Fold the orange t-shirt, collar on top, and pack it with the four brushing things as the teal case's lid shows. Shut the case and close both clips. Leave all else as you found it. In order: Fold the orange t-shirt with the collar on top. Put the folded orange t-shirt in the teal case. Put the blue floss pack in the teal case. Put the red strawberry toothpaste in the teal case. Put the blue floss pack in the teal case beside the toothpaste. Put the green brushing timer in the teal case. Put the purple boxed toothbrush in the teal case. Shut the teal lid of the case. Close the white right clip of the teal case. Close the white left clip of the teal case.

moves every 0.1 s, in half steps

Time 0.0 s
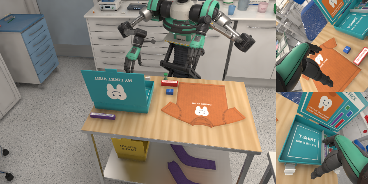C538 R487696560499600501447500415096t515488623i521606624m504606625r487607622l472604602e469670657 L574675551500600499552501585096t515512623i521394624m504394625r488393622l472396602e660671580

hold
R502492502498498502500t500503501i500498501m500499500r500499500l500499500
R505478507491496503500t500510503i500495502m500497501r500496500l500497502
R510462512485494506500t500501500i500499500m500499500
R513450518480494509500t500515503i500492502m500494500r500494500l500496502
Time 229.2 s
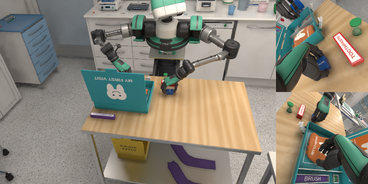C538 R470709554500600500587500451024t515527625i521566625m504566625r487567622l472568609e420674641 L541729542500600500599500484041t515481624i521425626m504425625r487431622l473429610e638678574

R502498502t500499500i500501500m500501500r500501500l500501500 L500496500
R504494503500504500500 L500482500
R507490505500510500500t500498500i500502500m500502500r500502500l500502500 L500464500
R513488508500516500500t500498500i500503500m500503500r500502500l500503500 L502446500
R519486511500520500500m500502500 L502436500500498500500
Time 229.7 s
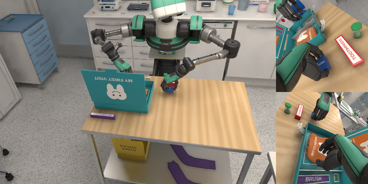C538 R472708555500600500584500446027t515525625i521568625m504568625r487569622l472570609e419674642 L541723542500600500599500484041t515481624i521425625m504425625r487431622l473429610e638677574

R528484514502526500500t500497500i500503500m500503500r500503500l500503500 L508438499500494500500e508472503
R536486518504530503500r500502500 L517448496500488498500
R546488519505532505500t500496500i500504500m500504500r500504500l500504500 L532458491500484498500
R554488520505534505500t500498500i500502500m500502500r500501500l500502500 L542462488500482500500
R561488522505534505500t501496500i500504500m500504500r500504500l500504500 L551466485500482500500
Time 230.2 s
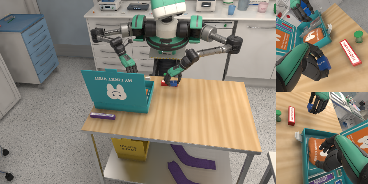C538 R481704559497600503567504426036t514522625i521572625m504572626r487573622l472575609e419672643 L547711541500600500600500494041t515481624i521425625m504425625r487431622l473429610e643671577

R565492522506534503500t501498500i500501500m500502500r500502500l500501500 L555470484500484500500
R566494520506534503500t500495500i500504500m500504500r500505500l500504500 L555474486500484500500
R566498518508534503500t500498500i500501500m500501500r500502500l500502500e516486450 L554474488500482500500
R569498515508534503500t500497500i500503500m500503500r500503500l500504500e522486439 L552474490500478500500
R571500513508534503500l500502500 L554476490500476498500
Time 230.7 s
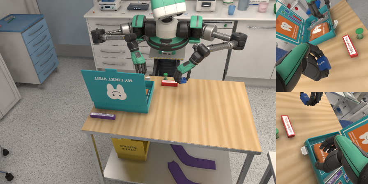C538 R497703564496599509543510410043t515518625i521576625m504576626r487577622l472579609e422670632 L560704538499600500599501510041t515481624i521425625m504425625r487431622l473429610e652669585

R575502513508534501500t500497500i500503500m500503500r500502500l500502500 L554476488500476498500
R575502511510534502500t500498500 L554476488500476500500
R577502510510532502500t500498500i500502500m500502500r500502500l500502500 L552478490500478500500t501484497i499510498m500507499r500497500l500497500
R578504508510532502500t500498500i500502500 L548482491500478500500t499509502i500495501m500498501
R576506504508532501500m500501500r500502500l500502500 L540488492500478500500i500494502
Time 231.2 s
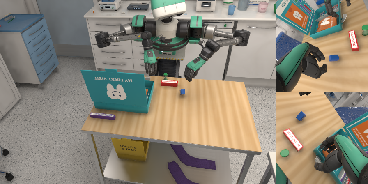C538 R516704567498598517515517403050t515515625i521579625m504579626r487580622l472582609e434668612 L573699535500600500595500530018t516467622i521435624m504432624r487429622l473427610e659668593

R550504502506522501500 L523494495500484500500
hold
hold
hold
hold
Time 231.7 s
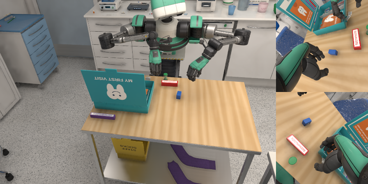C538 R522704567499598520506520402051t515514625i521580625m504580626r487581622l472583609e440667605 L576698534500600500593500537034t515478624i521429626m504429625r487429622l473426610e660668595

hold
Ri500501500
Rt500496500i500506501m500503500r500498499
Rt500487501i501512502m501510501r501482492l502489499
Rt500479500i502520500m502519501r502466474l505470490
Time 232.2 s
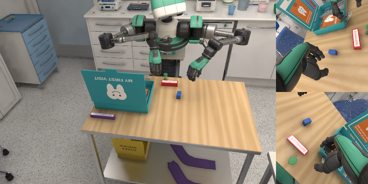C538 R522704567499598520506520402061t515509625i522586627m504583626r487576620l472581609e440667605 L576698534500600500593500537034t515478624i521429626m504429625r487429622l473426610e660668595

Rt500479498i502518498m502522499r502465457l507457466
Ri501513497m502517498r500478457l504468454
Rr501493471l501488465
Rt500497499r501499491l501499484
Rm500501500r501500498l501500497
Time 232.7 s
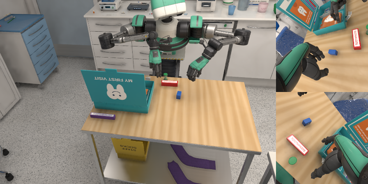C538 R522704567499598520506520402096t515488623i523606624m507606625r490540569l478539563e440667606 L576698534500600500593500537034t515478624i521429626m504429625r487429622l473426610e660668595

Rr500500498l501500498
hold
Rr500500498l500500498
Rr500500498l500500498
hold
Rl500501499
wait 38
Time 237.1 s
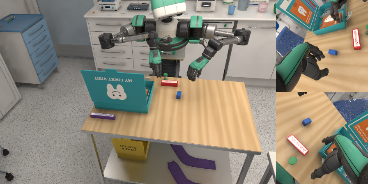C538 R522704567499598520506520402096t515488623i523606624m506607625r490540566l478539560e440667606 L576698534500600500593500537034t515478624i521429626m504429625r487429622l473426610e660668595

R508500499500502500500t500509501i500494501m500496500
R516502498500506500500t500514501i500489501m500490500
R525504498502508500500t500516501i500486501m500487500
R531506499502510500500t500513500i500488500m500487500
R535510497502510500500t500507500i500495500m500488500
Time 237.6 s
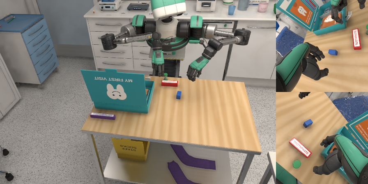C538 R528705566501598521500521402070t515506624i523590625m506592625r490540566l478539560e444667602 L576698534500600500593500537034t515478624i521429626m504429625r487429622l473426610e660668595

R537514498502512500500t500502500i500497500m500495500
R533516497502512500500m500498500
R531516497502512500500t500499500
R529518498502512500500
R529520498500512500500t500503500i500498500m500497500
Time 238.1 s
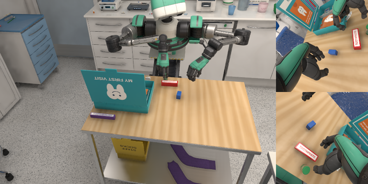C538 R535709565502597522491522403067t515506624i523588625m506588625r490540566l478539560e453668596 L576698534500600500593500537034t515478624i521429626m504429625r487429622l473426610e660668595

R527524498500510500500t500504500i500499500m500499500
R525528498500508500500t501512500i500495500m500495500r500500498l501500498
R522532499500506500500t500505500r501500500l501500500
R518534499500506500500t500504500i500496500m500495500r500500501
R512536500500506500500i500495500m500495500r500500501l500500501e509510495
